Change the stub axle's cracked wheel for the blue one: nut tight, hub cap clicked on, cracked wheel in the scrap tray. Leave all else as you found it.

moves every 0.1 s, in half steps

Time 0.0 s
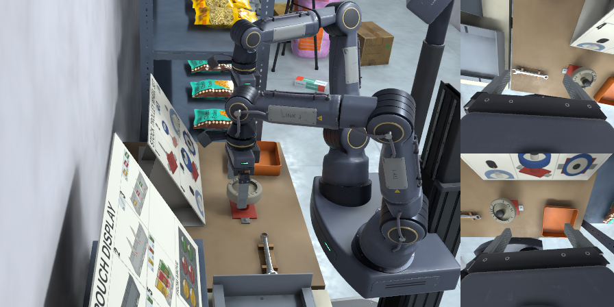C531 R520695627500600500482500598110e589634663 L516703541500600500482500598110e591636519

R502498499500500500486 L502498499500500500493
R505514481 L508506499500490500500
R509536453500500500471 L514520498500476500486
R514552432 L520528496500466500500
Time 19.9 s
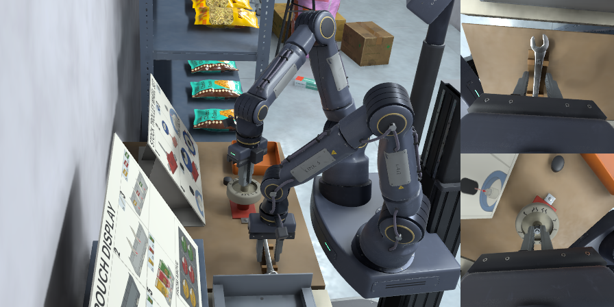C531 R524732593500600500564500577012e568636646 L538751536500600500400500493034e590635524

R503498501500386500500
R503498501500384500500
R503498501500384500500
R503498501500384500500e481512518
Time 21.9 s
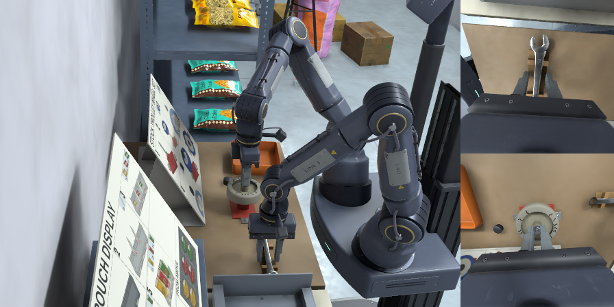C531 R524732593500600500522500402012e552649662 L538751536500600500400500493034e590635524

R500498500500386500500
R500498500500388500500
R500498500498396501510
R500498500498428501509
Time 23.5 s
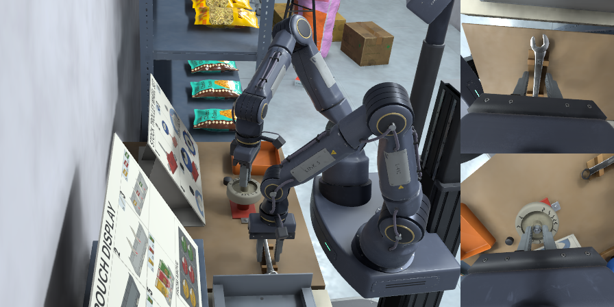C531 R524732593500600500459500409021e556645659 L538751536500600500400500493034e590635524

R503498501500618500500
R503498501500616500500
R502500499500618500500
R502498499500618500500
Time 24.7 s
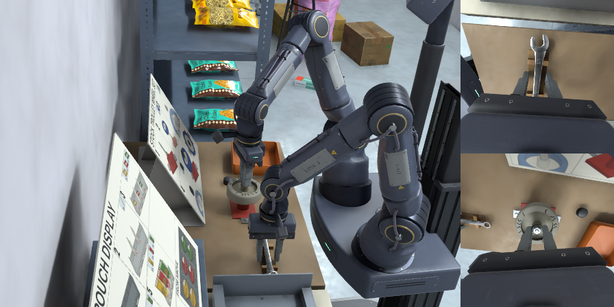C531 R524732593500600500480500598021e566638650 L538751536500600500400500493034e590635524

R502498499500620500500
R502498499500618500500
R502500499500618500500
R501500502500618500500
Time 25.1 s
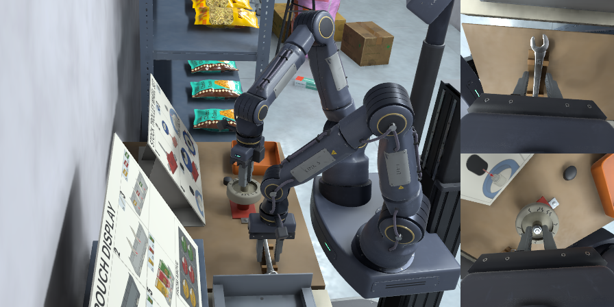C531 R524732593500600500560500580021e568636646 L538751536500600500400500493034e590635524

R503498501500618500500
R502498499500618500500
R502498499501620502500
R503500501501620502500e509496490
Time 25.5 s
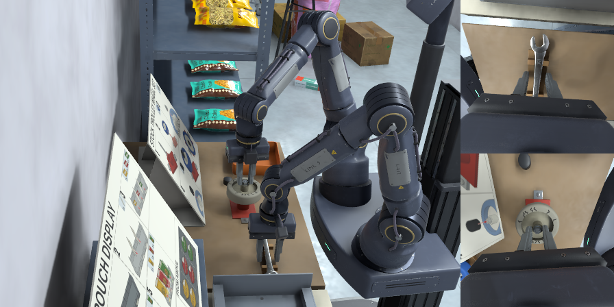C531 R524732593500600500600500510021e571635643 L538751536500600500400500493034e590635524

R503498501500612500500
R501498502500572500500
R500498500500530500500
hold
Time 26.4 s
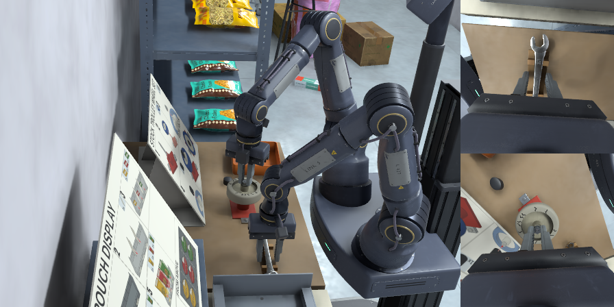C531 R524732593501600500591500458013e572634642 L538751536500600500400500493034e590635524

hold
hold
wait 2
R501498502498452501500
R501498502498406501500
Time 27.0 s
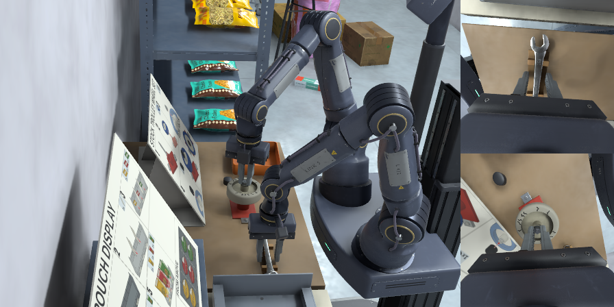C531 R524732593500600500594500467012e571634642 L538751536500600500400500493034e590635524

R501498502500382500500
R501498502501382502500
R501498502500380500500
R501498502500382500500
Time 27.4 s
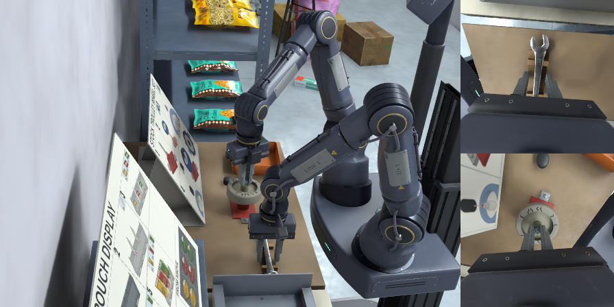C531 R524732593500600500582500557012e569635645 L538751536500600500400500493034e590635524

R501498502500384500500
R501498502500382500500
R501498502500380500500
R501498502500382500500
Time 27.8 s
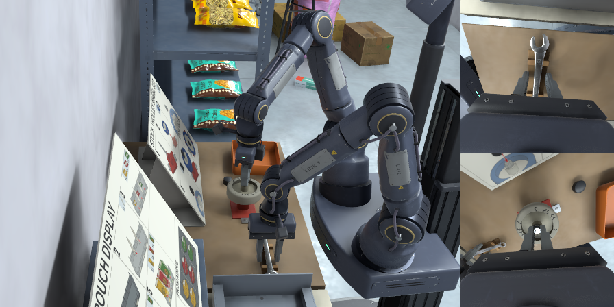C531 R524732593500600500512500599012e567637648 L538751536500600500400500493034e590635524

R501498502500382500500
R501498502500384500500
R501498502500380500500e481512518
R501498502500382500500
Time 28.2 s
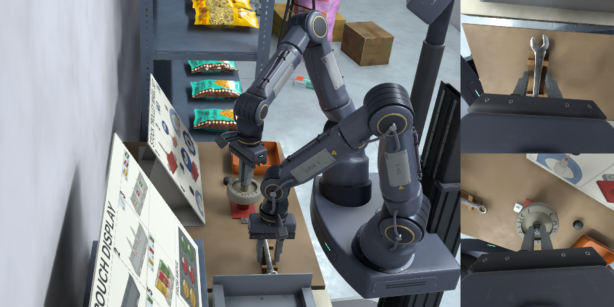C531 R524731593500600500435500576012e564639651 L538751536500600500400500493034e590635524

R501498502500384500500
R501498502500380500500
R501498502500382500500
R501498502500380500500
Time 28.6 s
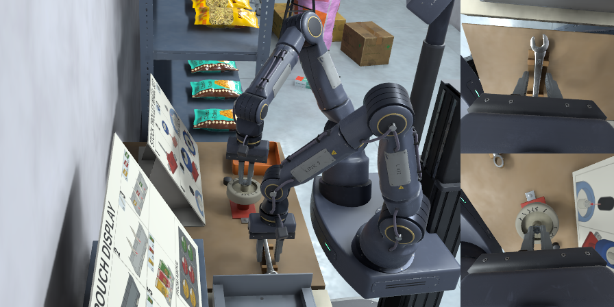C531 R524731593500600500401500513012e561641654 L538751536500600500400500493034e590635524

R501498502500380500500
R501498502500382500500
R501498502500382500500
R501498502500382500500e478520520
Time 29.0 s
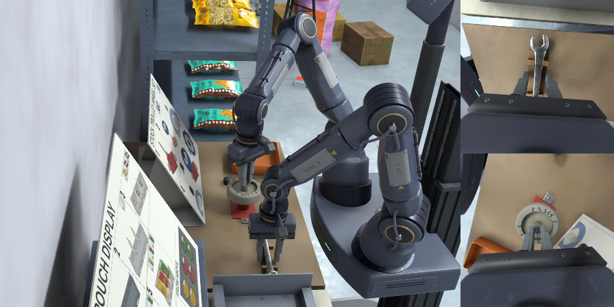C531 R524731593500600500425500434012e558643657 L538751536500600500400500493034e590635524

R501498502500384500500
R501498502500382500500
R501498502501380502500
R501498502501382502500
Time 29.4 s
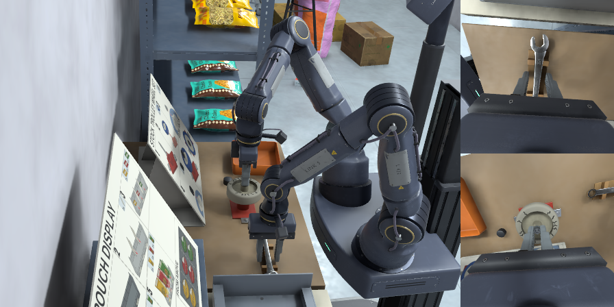C531 R524731593500600500508500400012e554648661 L538751536500600500400500493034e590635524

R501498502500384500500
R501498502500380500500e470532521
R501498502500380500500
R501498502500390500510
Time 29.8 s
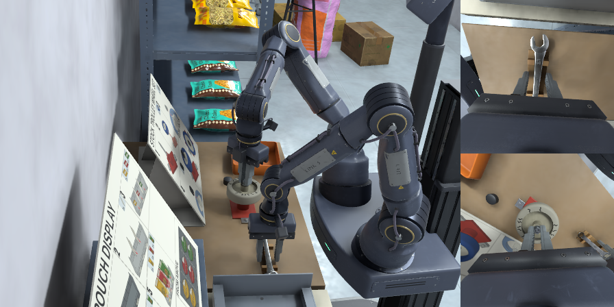C531 R524731593500600500573500431012e549653665 L538751536500600500400500493034e590635524

R500498500500428500509
R500498500500472500500
hold
hold
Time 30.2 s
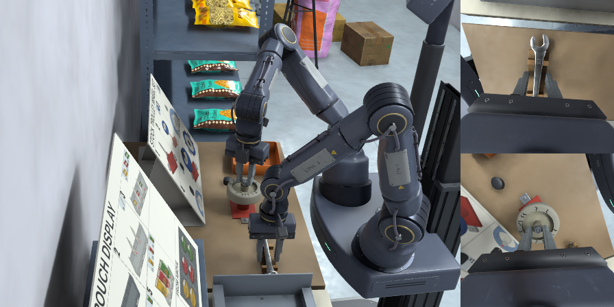C531 R524731593500600500591500458021e546656666 L538751536500600500400500493034e590635524

R504498500500500500500
R504498500500508500500
R502498499500546500500
R502500499500590500500
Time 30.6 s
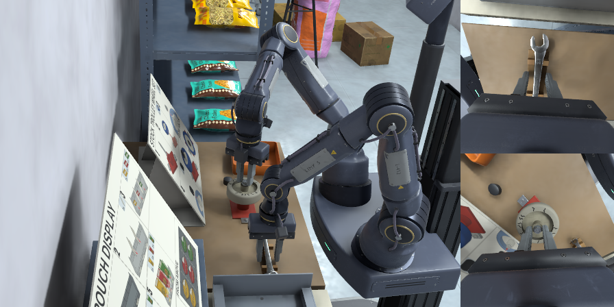C531 R524731593500600500580500440021e547655665 L538751537500600500400500493034e590635524

R503500501501612502500
R503498501501618502500
R502498499500620500500
R502498499500620500500
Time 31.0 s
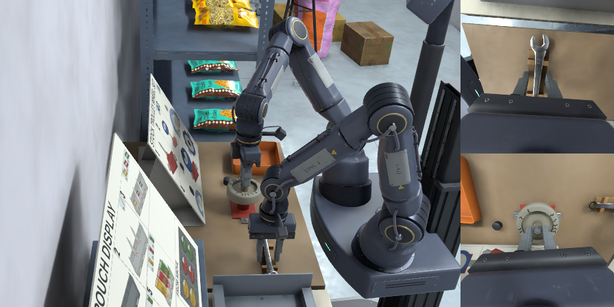C531 R524731593500600500510500400021e553648662 L538751536500600500400500493034e590635524

R502498499500616500500
R503498501500620500500
R503498501500618500500e516486487
R503498501500618500500
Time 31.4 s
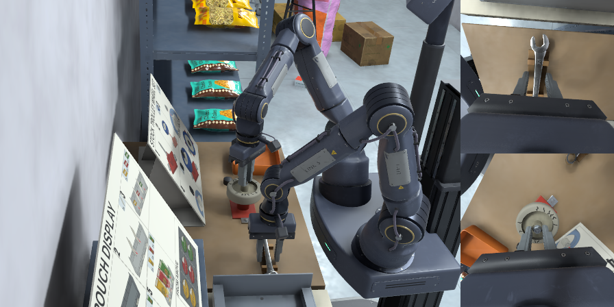C531 R524731593500600500433500426021e557644658 L538751536500600500400500493034e590635524

R500500500501616502500
R502500499501618502500
R502498499500620500500
R503498501500618500500
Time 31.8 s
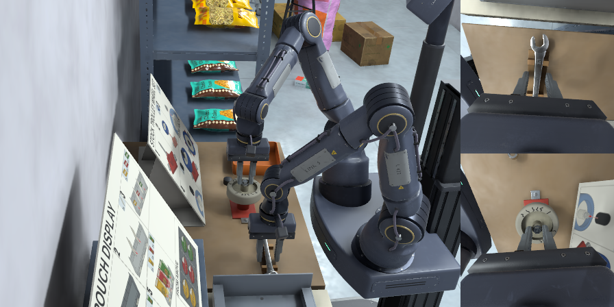C531 R524731593500600500400500501021e561641655 L538751536500600500400500493034e590635524

R501498502500620500500
R503498501500620500500
R502498499500620500500
R502500499500616500500
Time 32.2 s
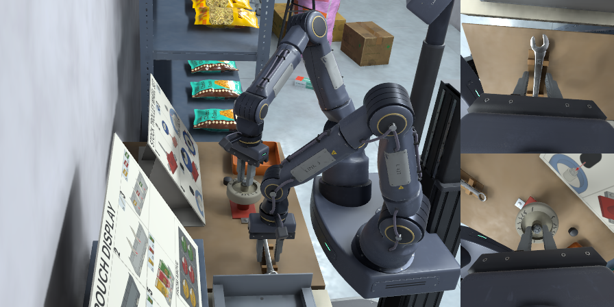C531 R524731593500600500434500575021e564639652 L538751536500600500400500493034e590635524

R502500499500618500500
R503498501500618500500
R503498501500618500500e507494491
R501498502500616500500
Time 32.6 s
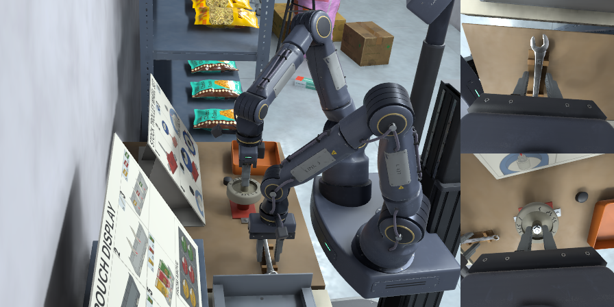C531 R524731593500600500512500599021e566637649 L538751536500600500400500493034e590635524

R500500500500618500500
R502498499501618502500
R503498501501616502500
R503498501500616500500
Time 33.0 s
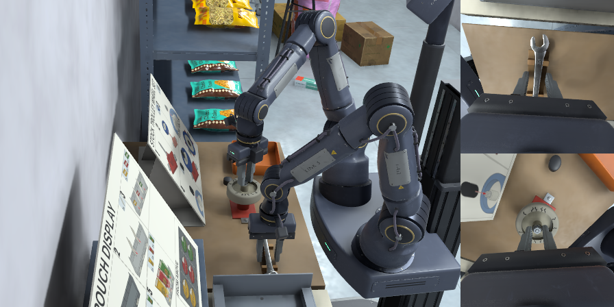C531 R524731593500600500581500559021e569636646 L538751536500600500400500493034e590635524

R501500502498618501500
R502500499500620500500
R502498499500618500500
R502498499500612500500
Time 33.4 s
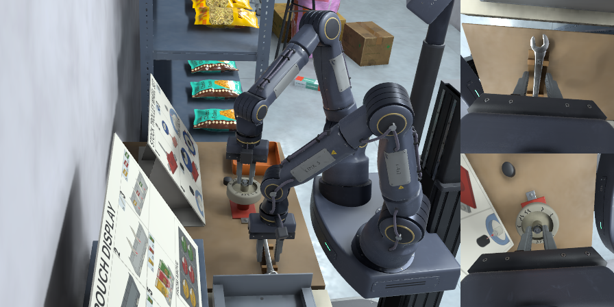C531 R524731593500600500598500479021e571634643 L538751536500600500400500493034e590635524

R503498501501574502500
hold
R501500502500504500500
hold
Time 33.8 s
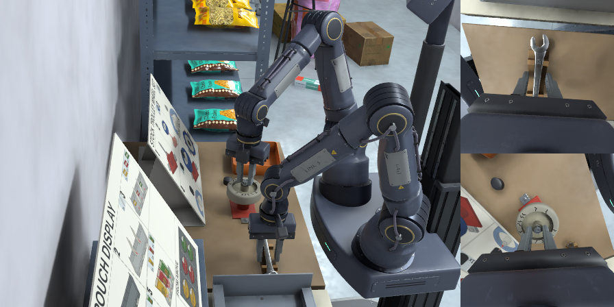C531 R524731593500600500591500458021e572634641 L538751536500600500400500493034e590635524

R502498499500500500479
R502498499
hold
hold
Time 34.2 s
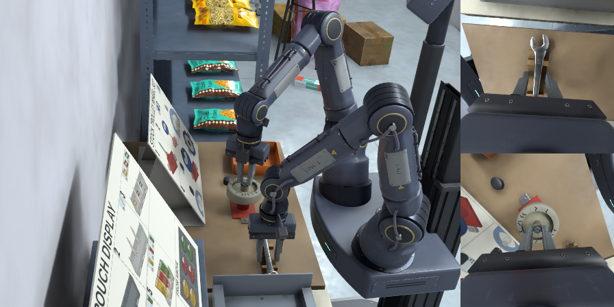C531 R524731593500600500591500458018e572634641 L538751536500600500400500493034e590635524

hold
hold
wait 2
R501498502500452500500
R501498502500406500500
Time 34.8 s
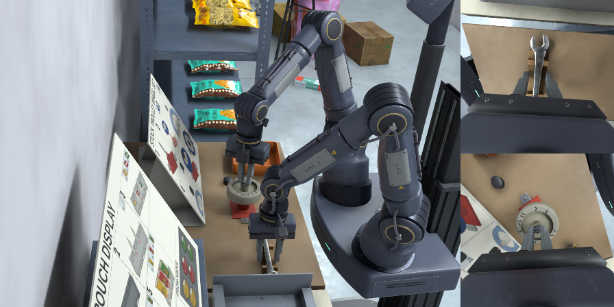C531 R524731593500600500595500468012e572634642 L538751536500600500400500493034e590635524

R501498502498384501500
R501498502498382501500
R501498502500384500500e484508519
R501498502500384500500
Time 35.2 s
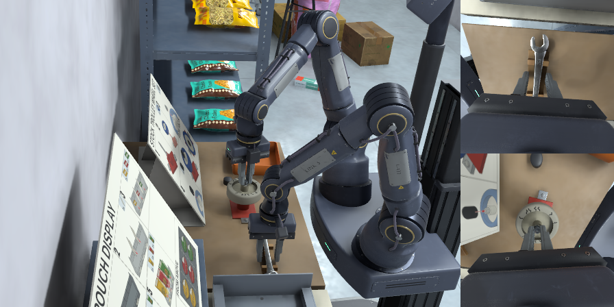C531 R524731593500600500587500549012e569635645 L538751536500600500400500493034e590635524

R501498502500384500500
R501498502500380500500
R501498502500380500500
R501498502500384500500
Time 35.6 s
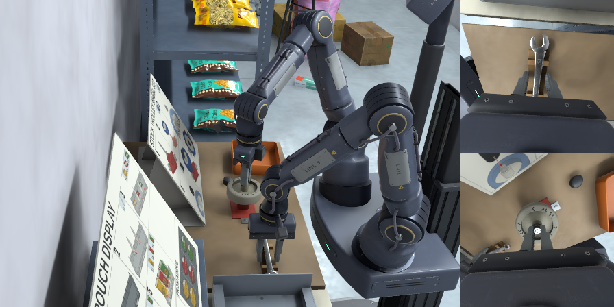C531 R524731593500600500523500597012e567637648 L538751536500600500400500493034e590635524

R501498502500382500500
R501498502500382500500
R501498502500382500500
R501498502500382500500
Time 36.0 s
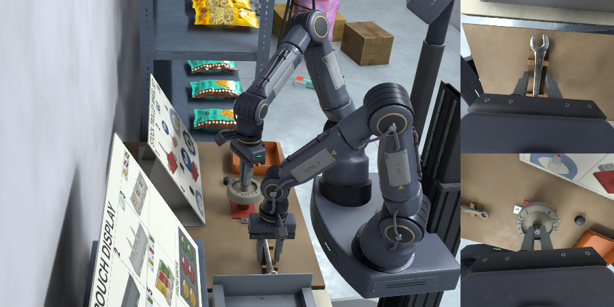C531 R524731593500600500443500582012e565638651 L538751536500600500400500493034e590635524

R501498502500380500500
R501498502500382500500e481514518
R501498502501382502500
R501498502500382500500
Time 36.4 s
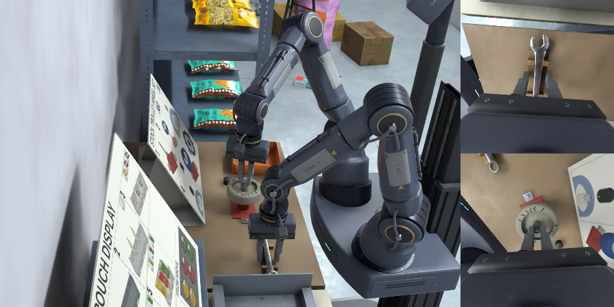C531 R524731593500600500403500524012e561641654 L538751536500600500400500493034e590635524

R501498502500380500500
R501498502500380500500
R501498502500380500500
R501498502500380500500
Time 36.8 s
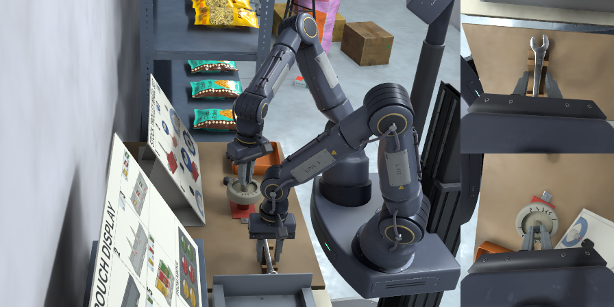C531 R524731593500600500424500435012e558643657 L538751536500600500400500493034e590635524

R501498502500382500500e478520520
R501498502500382500500
R501498502500382500500
R501498502500382500500
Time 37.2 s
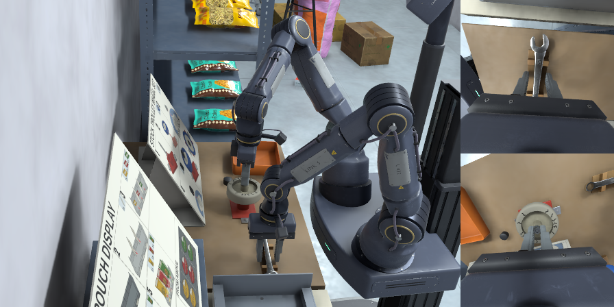C531 R524731593500600500488500401012e554647661 L538751536500600500400500493034e590635524

R501498502500382500500
R501498502500382500500
R501498502500384500500e471532518
R501498502500388500510
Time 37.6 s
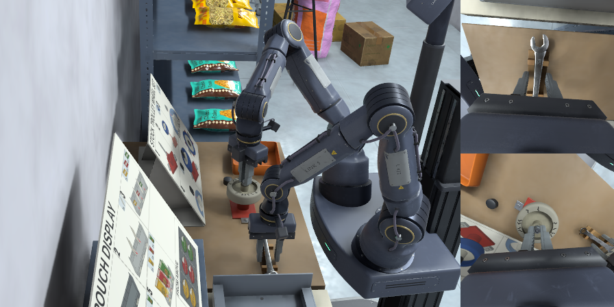C531 R524731593500600500573500431012e549653664 L538751536500600500400500493034e590635524

R501498502500428500509
R501498502500470500500
hold
R504500499500508500500
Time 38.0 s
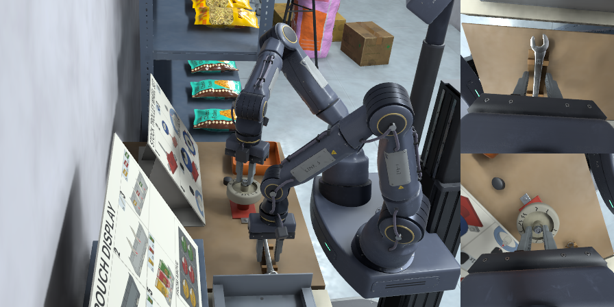C531 R524731593500600500591500458021e547655666 L538751537500600500400500493034e590635524

R504500499500546500500
R504498499500590500500
R503498501500614500500
R502498499501616502500
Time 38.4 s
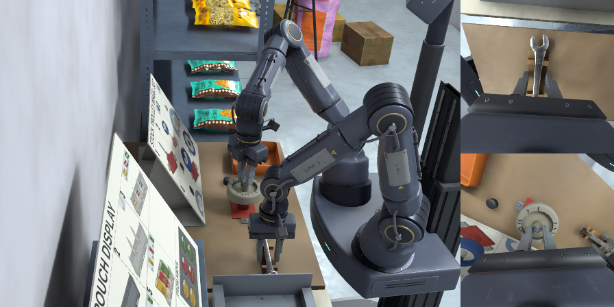C531 R524731593500600500566500425021e550651664 L538751537500600500400500493034e590635524

R502498499501616502500
R502498499500616500500
R503498501500618500500
R501498502500620500500e516484487
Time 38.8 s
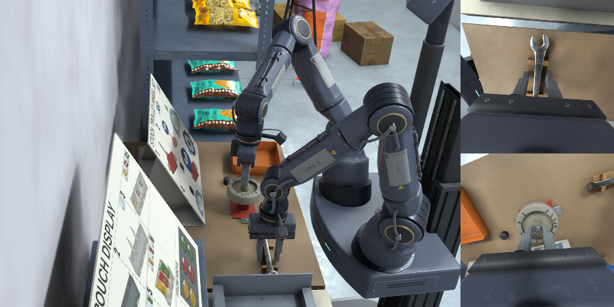C531 R524731593500600500478500402021e555646660 L538751536500600500400500493034e590635524

R502498499500618500500
R503500501500620500500
R502498499500618500500
R502498499500618500500
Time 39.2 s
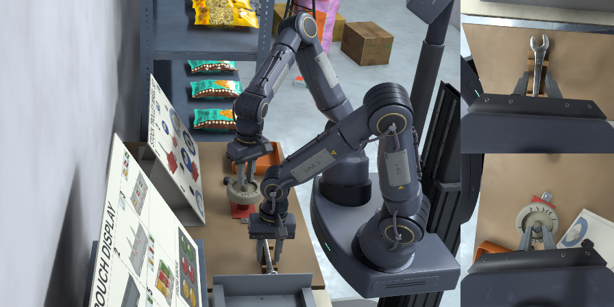C531 R524731593500600500418500443021e559643657 L538751536500600500400500493034e590635524

R500498500501616502500
R503500501500618500500
R503500501500618500500
R503498501500618500500
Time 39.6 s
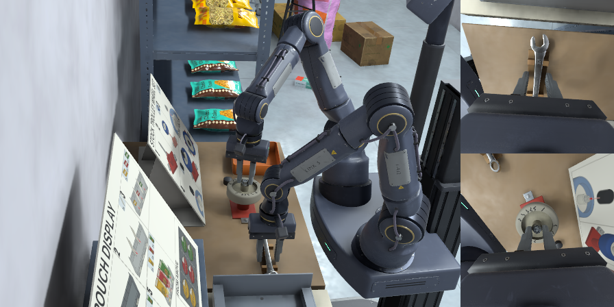C531 R524731593500600500405500532021e563640653 L538751536500600500400500493034e590635524

R502498499500618500500
R502498499500618500500
R502500499500618500500
R501498502500620500500
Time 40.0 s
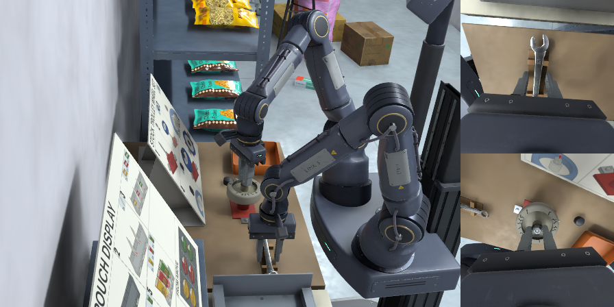C531 R524731593500600500450500587021e565638650 L538751536500600500400500493034e590635524

R503498501500620500500e507496491
R503498501500616500500
R502500499500618500500
R500498500500620500500
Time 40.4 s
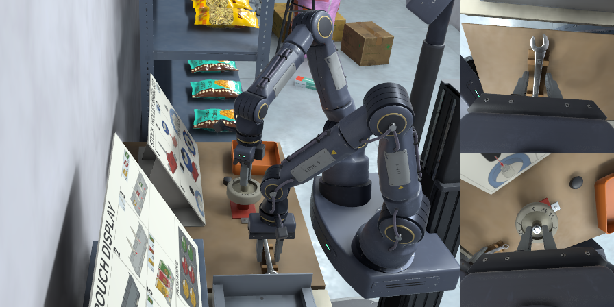C531 R524731593500600500541500591021e567636648 L538751536500600500400500493034e590635524

R500498500500620500500
R503498501500618500500
R503500501501618502500
R503500501501618502500
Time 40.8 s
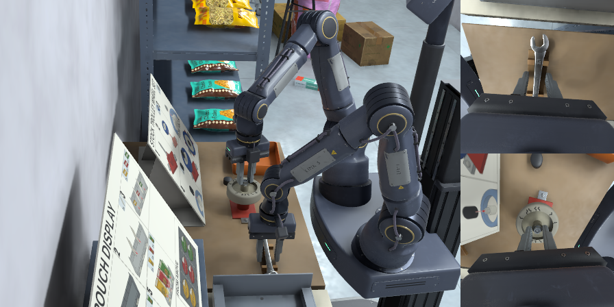C531 R524731593500600500595500530021e570635645 L538751536500600500400500493034e590635524

R503498501500618500500
R503498501500608500500
R500498500500572500500
R502500499500530500500
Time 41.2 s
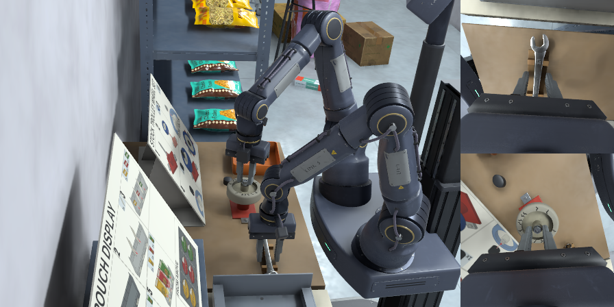C531 R524731593500600500592500460021e572634642 L538751536500600500400500493034e590635524

hold
hold
R503498501500500500479
hold
hold
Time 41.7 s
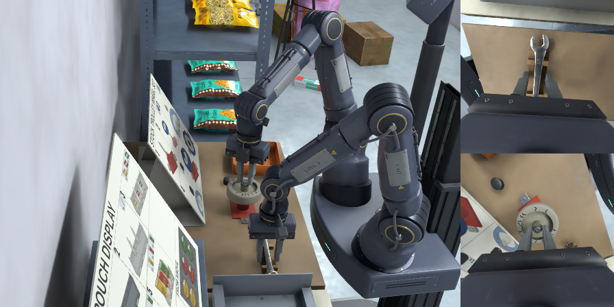C531 R524731593501600500591500458014e572634642 L538751536500600500400500493034e590635524

hold
hold
hold
R500498500501456502500
R500498500500410500500
